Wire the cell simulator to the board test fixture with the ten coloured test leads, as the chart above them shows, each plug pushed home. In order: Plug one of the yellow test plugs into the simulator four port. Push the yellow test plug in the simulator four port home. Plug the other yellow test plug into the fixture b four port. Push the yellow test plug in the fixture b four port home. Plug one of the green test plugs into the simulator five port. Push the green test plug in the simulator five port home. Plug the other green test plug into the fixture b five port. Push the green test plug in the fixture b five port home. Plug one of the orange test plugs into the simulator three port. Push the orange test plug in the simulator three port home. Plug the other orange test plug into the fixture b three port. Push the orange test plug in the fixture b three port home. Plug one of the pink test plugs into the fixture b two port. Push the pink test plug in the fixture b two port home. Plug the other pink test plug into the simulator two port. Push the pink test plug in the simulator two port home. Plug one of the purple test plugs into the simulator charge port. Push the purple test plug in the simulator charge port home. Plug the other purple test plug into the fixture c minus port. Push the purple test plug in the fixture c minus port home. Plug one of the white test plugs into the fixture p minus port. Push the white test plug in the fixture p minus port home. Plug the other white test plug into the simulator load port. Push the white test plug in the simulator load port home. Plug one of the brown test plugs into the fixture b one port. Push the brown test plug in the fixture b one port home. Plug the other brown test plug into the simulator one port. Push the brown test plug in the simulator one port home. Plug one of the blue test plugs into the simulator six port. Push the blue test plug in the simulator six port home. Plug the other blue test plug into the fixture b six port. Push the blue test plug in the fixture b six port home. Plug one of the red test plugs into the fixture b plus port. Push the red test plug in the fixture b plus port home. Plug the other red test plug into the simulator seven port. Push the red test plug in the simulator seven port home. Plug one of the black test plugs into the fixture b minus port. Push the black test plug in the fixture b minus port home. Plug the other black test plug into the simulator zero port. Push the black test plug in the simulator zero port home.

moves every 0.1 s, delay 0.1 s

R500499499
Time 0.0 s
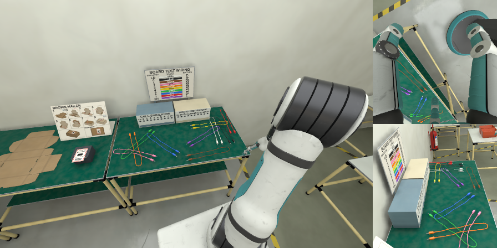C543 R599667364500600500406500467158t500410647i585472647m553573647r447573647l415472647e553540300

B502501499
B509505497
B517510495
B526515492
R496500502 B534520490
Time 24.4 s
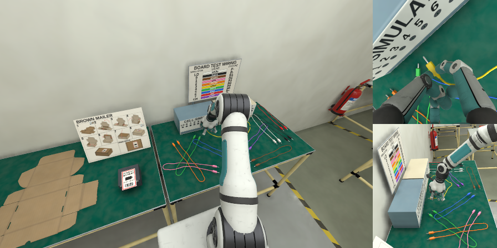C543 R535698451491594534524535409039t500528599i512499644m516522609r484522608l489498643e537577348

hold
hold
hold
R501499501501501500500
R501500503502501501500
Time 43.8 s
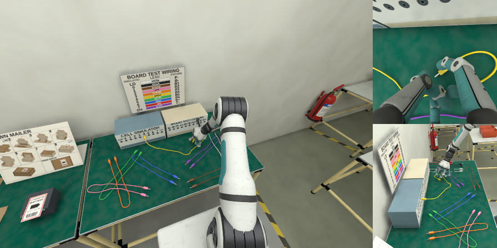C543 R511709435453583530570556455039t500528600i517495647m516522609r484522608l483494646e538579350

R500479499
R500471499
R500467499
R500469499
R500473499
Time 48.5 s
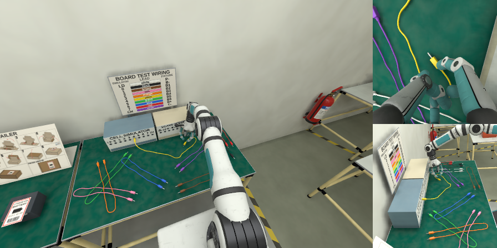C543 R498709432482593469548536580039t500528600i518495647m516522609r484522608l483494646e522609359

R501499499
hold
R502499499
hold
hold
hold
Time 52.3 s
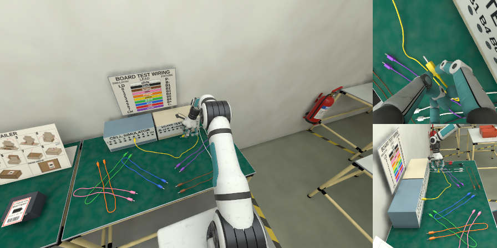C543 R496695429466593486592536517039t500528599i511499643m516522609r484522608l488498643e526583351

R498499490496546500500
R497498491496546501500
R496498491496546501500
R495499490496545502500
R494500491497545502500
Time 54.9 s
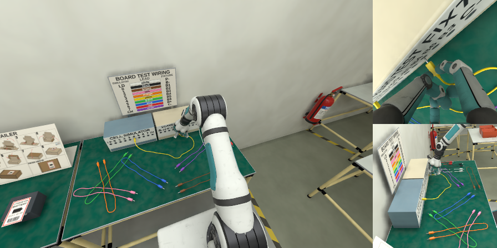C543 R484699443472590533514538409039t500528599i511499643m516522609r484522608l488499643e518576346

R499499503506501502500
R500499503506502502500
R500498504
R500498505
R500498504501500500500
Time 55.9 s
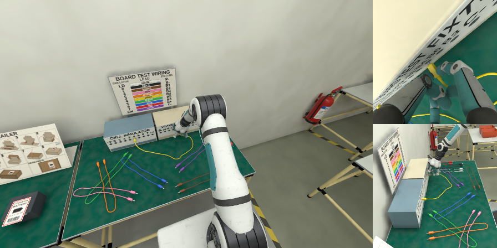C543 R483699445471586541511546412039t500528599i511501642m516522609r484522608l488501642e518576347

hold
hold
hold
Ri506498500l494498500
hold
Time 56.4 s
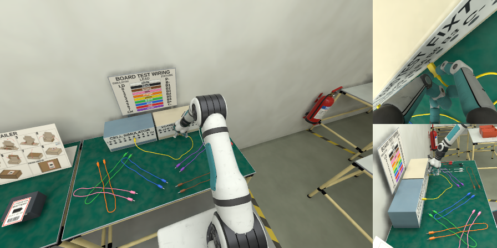C543 R483699445471586541511546412039t500528600i511500643m516522609r484522608l488500643e518575346

Ri506497500l494497500
Ri506497500l494497500
Ri504497502l496497502
Ri501497503l500498503
Ri497499502l504499501
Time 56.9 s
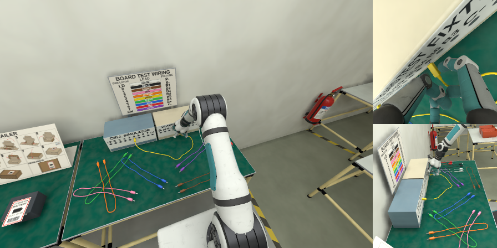C543 R483699445471586541511546412039t500528599i520496643m516522609r484522608l480496643e518575346

Ri497499501l503499501
Ri499499501l501499502
hold
hold
hold
R502500498500499500500i499500501
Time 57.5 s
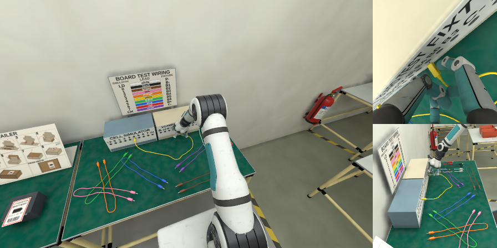C543 R484699445471586541511546412039t500528599i518494646m516522609r484522608l482495647e518575346

R503500495501497501500
R504501493502496501500
R504500492502495500500
R503501492502495500500
R502501494501497501500
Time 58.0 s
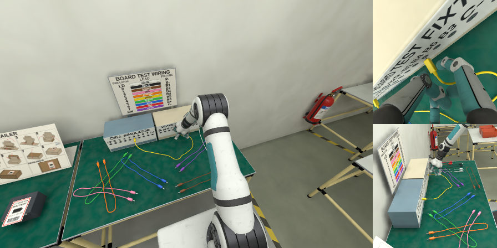C543 R485700442467585541517548414039t500528600i517494647m516522609r484522608l482495647e520574345

R502500497
hold
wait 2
Ri490503496l509503497
Ri487504493l513504493
R501499499501499500500i487504493l513504493
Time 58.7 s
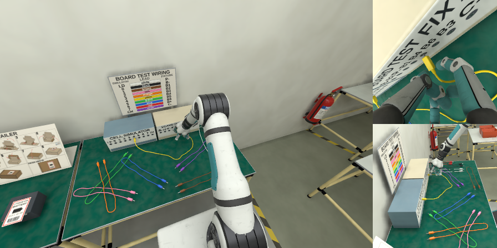C543 R485700441466585541518548414039t500528599i515495646m516522609r484522608l484495646e520574345

Ri488504492l512503492
R501499499500500500500i488504492l512502492
Ri488503492
hold
hold
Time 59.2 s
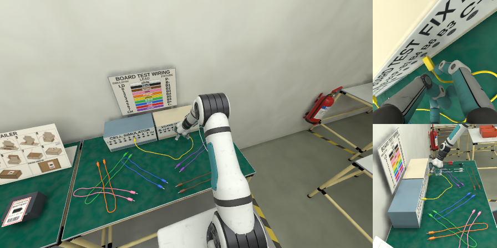C543 R485700441466585541518549415039t500528599i509498643m516522609r484522608l490498643e520574345

hold
R500498501
R499498504
R498498507
R498498509
R497497510
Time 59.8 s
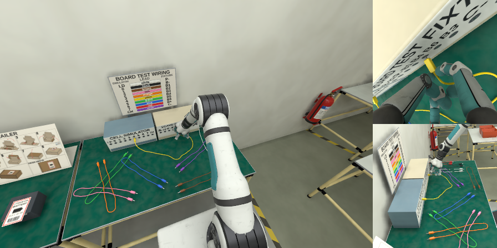C543 R484700443466585541518548414039t500528600i510503642m516522609r484522608l490503642e520575347

R497497510
R498496509i488495494l512494494
R498496508i488493495l511492495
R498495508i489492495l511491496
hold
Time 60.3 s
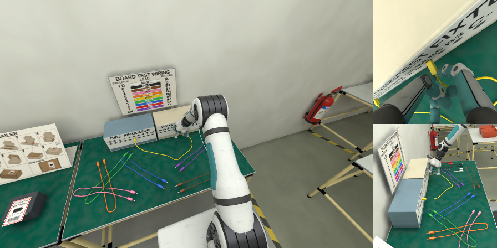C543 R483699446466585540518548414039t500528599i510506641m516522609r484522608l490506641e519576347

R499496506
R499498507
R499499507
R499500505
R500500502
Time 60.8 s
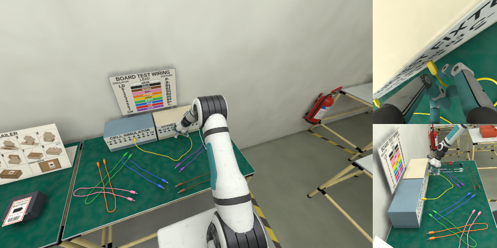C543 R483699446466585540518548414039t500528600i510506641m516522609r484522608l490506641e519577348

R502499498
R503499495
R503498494
R503498496
R502497498
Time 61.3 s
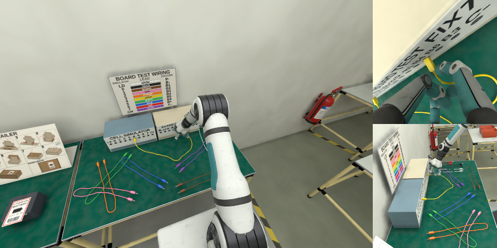C543 R484700443466585541518549415039t500528599i510499643m516522609r484522608l490499643e520575346

hold
hold
R501498499i506498500l494498500
hold
hold
Ri506498500l494498500
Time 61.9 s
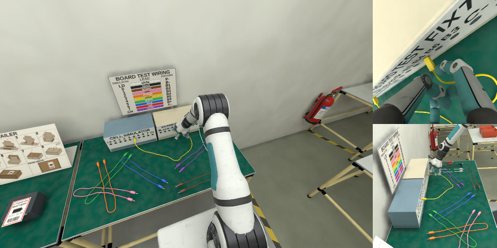C543 R484699443466585541518549415039t500528600i512498642m516522609r484522608l487498642e520574346

Ri505497502l495498502
Ri503498503l498498503
Ri499499502l501499502
Ri498500502l502499502
Ri499500501l501500501
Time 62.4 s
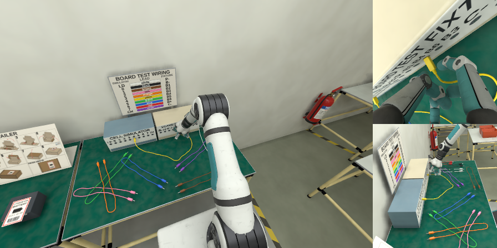C543 R484699443466585541518549415039t500528599i518495645m516522609r484522608l482495645e520574346

hold
hold
R502497497
R502494495
R504485490
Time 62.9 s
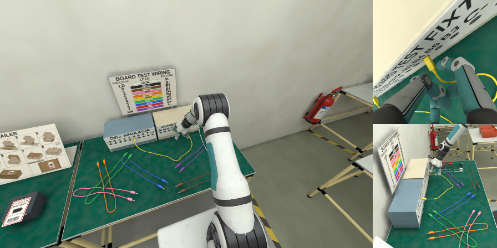C543 R485699442466585541518549415039t500528600i517495646m516522609r484522608l482495646e520573345

R505478484499499500500
R506476481498497499500i500499501
R504480480496493498500
R499487482495485497500
R494494485494477497500
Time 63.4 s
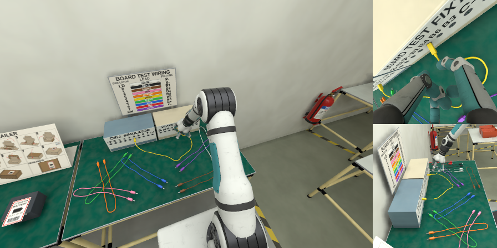C543 R486689435465586537523546414039t500528599i518494647m516522609r484522608l482495646e522565339

R489497487494468496500
R484498486496460494500
R478499485497454494500
R475498484498450494500
R474498484499448493500
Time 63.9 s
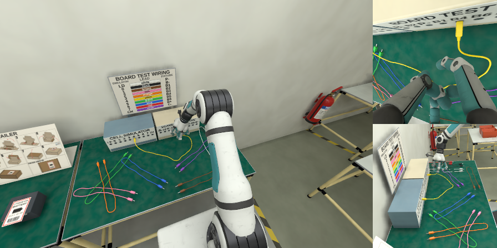C543 R477688425462592501581534451039t500528599i517494647m516522609r484522608l482495646e518572344

R473498483500447493500
R472499482502447493500
R471499482503448494500
R471498482504448496500
R471499482504448497500
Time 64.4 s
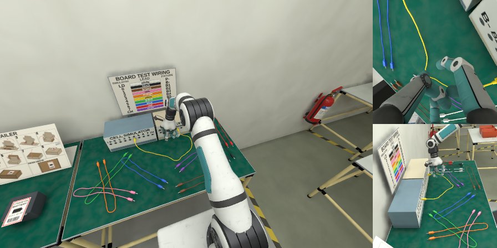C543 R463688415488597477587521544039t500528600i517494647m516522609r484522608l483495646e503581344

R470498483504448499500
R470499484502448501500
R470499485501449502500
R470499485500449502500
R469499485499448502500
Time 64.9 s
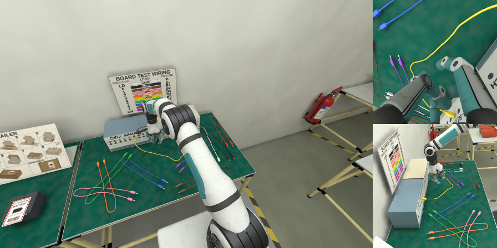C543 R448688407508598481520517596039t500528599i517494647m516522609r484522608l483495646e493584340

R469499485498448502500
R469499487497449501500
R469499488496449499500
R469500488495449498500
R469499488495449497500
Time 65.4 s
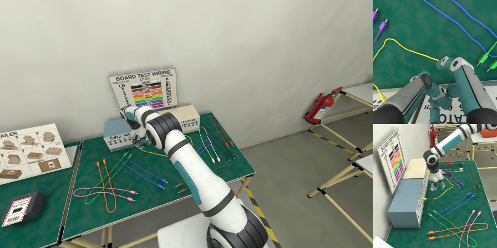C543 R429687400522597492425522562039t500528600i517494647m516522609r484522608l483495646e478591333

R470499487496449495500
R470500486497449494500
R471499487498449494500
R472499487500449494500
R473499487501450494500
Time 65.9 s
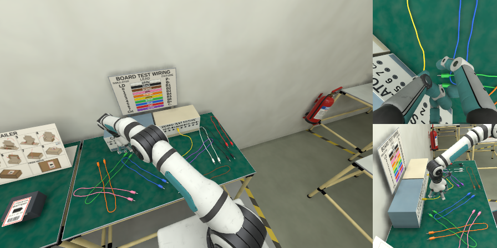C543 R415688394531594510407533482039t500528599i517494647m516522609r484522608l483495646e470595326

R475500488502452494500
R479504491503458495500
R483510493504465496500
R488522497505475497500
R492532500505484497500
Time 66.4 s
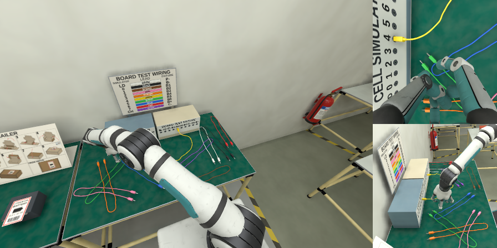C543 R401690390521590537455543422039t500528600i517494647m516522609r484522608l483495646e466589317

R497538505504491498500
R500535507504496499500
R503524506
R502511503
R502503501
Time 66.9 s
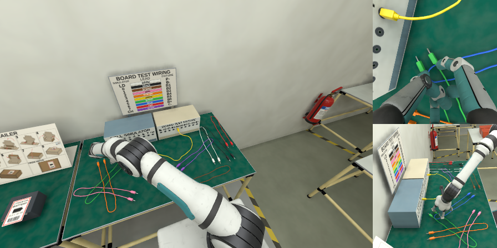C543 R399708393518587547470550419039t500528599i517494647m516522609r484522608l483495646e462601318

hold
hold
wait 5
R502499501
R503502503
R505507506
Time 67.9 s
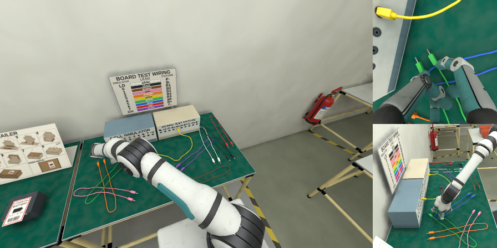C543 R399709394518587547470550419039t500528599i517494647m516522609r484522608l483495646e462601319

R505512508500499500500
R504515507
R503515503
R502509500
R502504499
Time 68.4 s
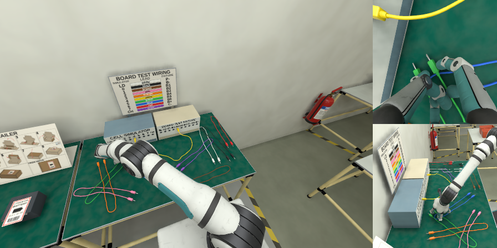C543 R400717397518587547470550419039t500528599i517494647m516522609r484522608l483495646e462607320

hold
hold
hold
Ri491503496l509503497
Ri487505493l513504493
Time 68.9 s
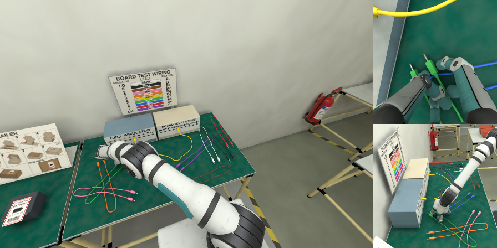C543 R400717397518587547470550419039t500528600i517494647m516522609r484522608l483495646e462608320

Ri487504493l513504493
Ri488504492l513503492
Ri488503492l513501492
hold
hold
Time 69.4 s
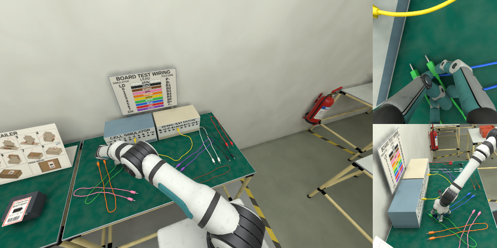C543 R400717397518587547470550419039t500528599i512498644m516522609r484522608l489498643e462608320

Ri488501493
hold
hold
R501495499
R501489499
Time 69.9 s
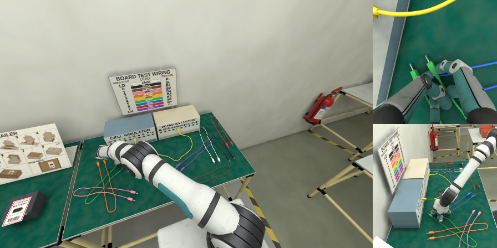C543 R400717397518587547470550419039t500528600i512498644m516522609r484522608l489498643e462607320

R503475499500499500500
R506462500500496500500
R515458501500489501500
R525462501500482500500
R534471503500476500500
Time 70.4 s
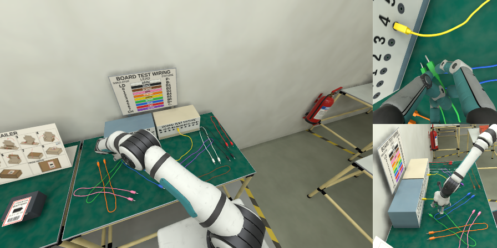C543 R406699397509587549484550415039t500528599i512498644m516522609r484522608l489498643e469586319

R541484507500469500500
R541494512500467500500
R531500518500473500500
R518504523500482500500
R505506523500491500500
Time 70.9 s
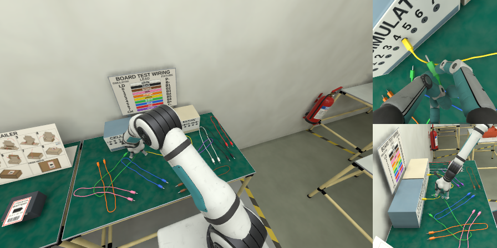C543 R421697406485586548527550418039t500528600i512498644m516522609r484522608l489498643e483571324

R497505520500497500500
R497503512
R499500506
hold
hold
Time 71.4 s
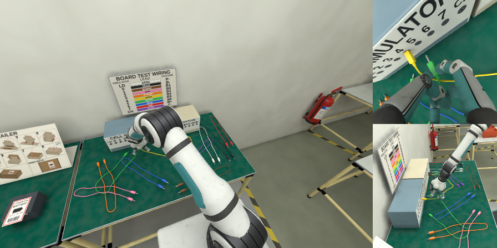C543 R420699412484587547529550418039t500528599i512498644m516522609r484522608l489498643e483576327

hold
hold
hold
R501499500500499500500
R500500502501499501500
R499500506501499501500
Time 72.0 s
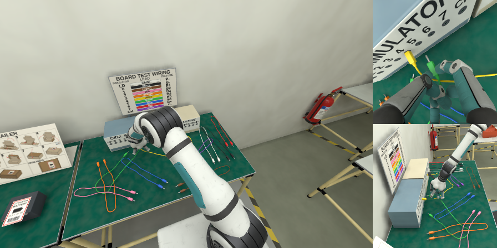C543 R420699412483586548529551419039t500528599i512498644m516522609r484522608l489498643e483576328

R498499510501499500500
R496499514501499500500
R496499516
R496498515
R497498511
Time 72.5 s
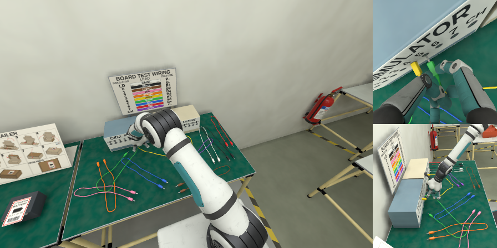C543 R418699419482586548530552420039t500528600i512498644m516522609r484522608l489498643e482580330

R498497508
R499498506
R500500503
R500500502
R501500500
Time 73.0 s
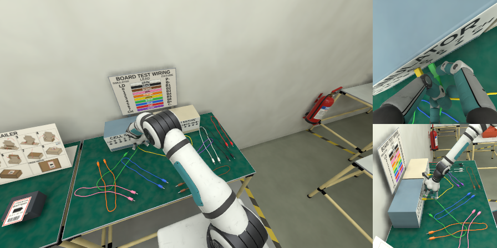C543 R416699422482586548530551420039t500528599i511501643m516522609r484522608l489501642e482583332

R502499498
hold
hold
hold
Ri506498500l494498500
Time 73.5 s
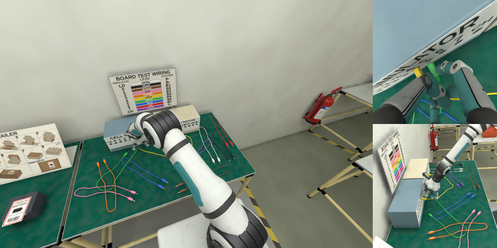C543 R417699421482586548530552420039t500528600i511500643m516522609r484522608l489500643e482582331

R501498500
Ri506497500l494497500
Ri506498500l494497500
Ri506498500l494498500
Ri504499499l494499499
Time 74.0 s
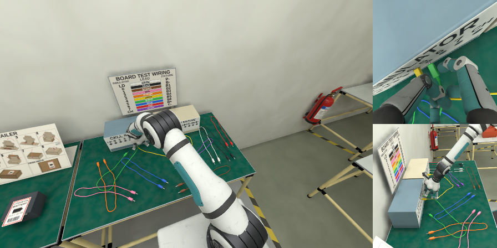C543 R417699422482586548530552420039t500528599i519497642m516522609r484522608l482497641e482582331

Ri502500500l494499499
Rl493500500
Rl492501502
Rl493502504
Rl497503503
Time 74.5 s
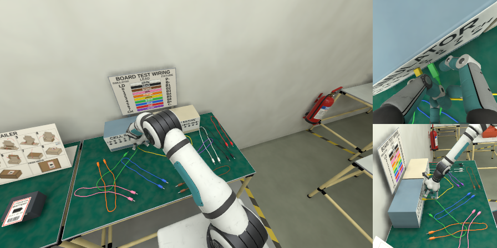C543 R417699422482586548530552420039t500528600i521497642m516522609r484522608l478496640e482582331

Rl501504502
R501500498l503504501
R502501496500501500500
R504501493499501500500l500502502
R504501491499502499500l497499502
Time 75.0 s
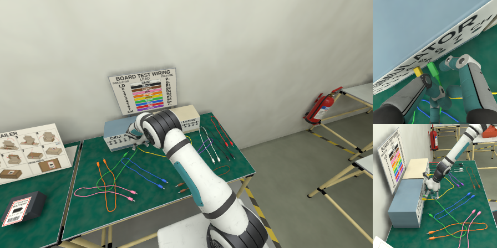C543 R417699421482586548530552420039t500528599i521497642m516522609r484522608l482499641e482582331

R504500491499502499500i499500500l496497502
R503499494i497499502l500496502
Ri495499501l503497502
Ri495499501l504498501
Ri497499502l503499501
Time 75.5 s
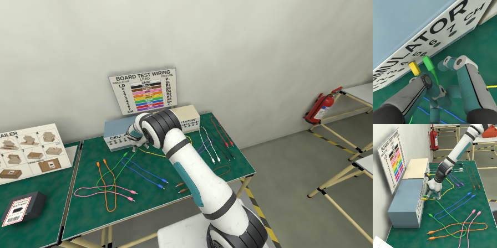C543 R418700418484586548529550418039t500528600i518496644m516522609r484522608l481496645e482580330

Ri493501500l507501500
Ri490502495l511503495
Ri488503493l512503494
Ri489503493l512503492
Ri490503494l512503492
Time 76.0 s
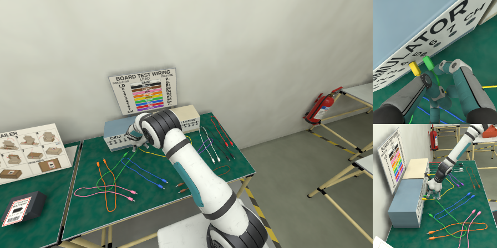C543 R418700418484586548529550418039t500528600i509498642m516522609r484522608l489497643e482580330

hold
Ri490502494l513502492
hold
hold
hold
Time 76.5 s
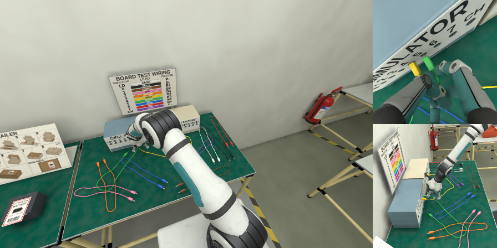C543 R418700418484586548529550418039t500528599i509498642m516522609r484522608l489498643e482580330

R501498501
R500498504
R498497507
R498497509
R498498510
R498498510
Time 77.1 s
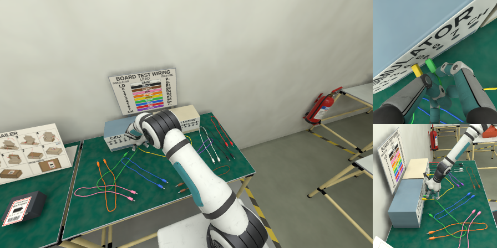C543 R417699420484587547529550418039t500528600i510503641m516522609r484522608l490502642e481582331

R498497509i490494496l512494494
R498496509i490492496l511492495
R499496508i490491497
R499496508i490490497l511493496
hold
